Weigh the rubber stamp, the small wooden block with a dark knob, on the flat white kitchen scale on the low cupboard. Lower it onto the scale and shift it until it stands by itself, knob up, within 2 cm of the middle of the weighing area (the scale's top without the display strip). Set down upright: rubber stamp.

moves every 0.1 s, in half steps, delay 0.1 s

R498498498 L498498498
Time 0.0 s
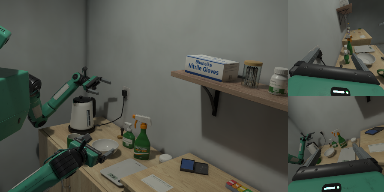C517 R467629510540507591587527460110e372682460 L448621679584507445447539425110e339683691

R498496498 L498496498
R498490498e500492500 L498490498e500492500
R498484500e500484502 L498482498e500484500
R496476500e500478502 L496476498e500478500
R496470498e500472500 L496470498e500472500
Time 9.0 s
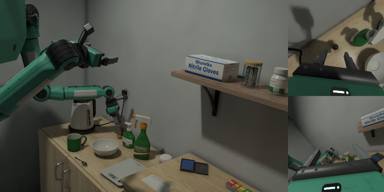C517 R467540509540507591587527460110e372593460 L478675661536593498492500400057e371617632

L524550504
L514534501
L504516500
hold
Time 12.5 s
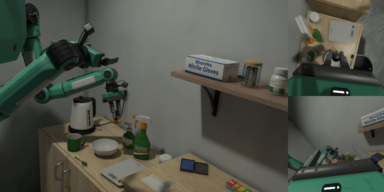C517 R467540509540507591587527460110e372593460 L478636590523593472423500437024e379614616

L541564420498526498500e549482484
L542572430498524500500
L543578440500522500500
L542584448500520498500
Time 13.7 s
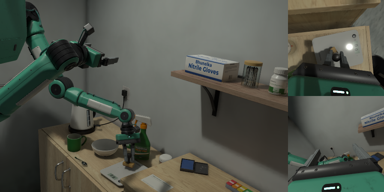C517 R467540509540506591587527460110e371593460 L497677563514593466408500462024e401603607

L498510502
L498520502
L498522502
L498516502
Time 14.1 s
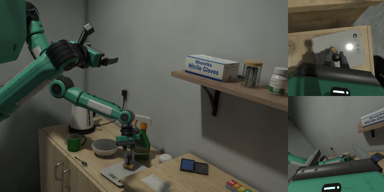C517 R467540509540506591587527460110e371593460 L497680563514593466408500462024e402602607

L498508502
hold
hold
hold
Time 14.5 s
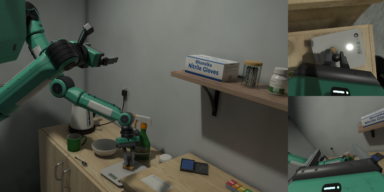C517 R467540509540506591587527460110e372593460 L497681563514593466408500462024e403602607

L498502502500500500540
R498498502 L496498502500500500540
L495480508500500500540
L493454515500500500526
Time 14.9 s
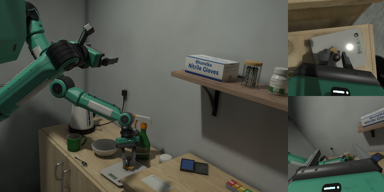C517 R467540509540506591587527460110e372594460 L496681563514593466408500462061e402603607

L490430521e482516520
L490414521
L492410519498500498500
L495418514496500498500
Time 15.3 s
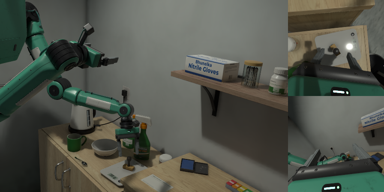C517 R467540509540506591587527460110e371594460 L495666567515593466408501462076e396607611

L495438510496500500500
L499454506
L498476502
L498490500
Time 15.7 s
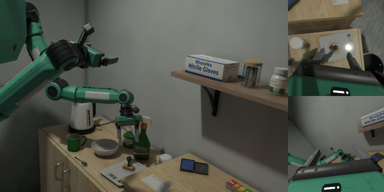C517 R467540509540506591587527460110e371594460 L494654569515592464408500462076e395607611

hold
hold
hold
hold
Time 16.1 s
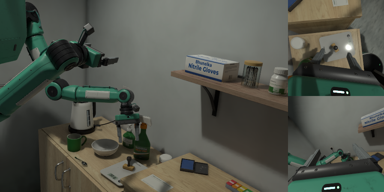C517 R467540509540506591587527460110e372594460 L494654568515592464408500462076e395607611

L498498502
hold
hold
hold
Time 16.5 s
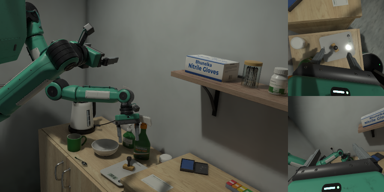C517 R467540509540506591587527460110e371594460 L494654569515592464408500462076e395608611

hold
hold
hold
hold
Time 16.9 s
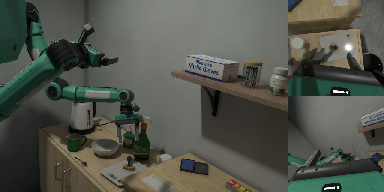C517 R467540509540506591587527460110e371594460 L494654569515592464408500462076e395608611

done
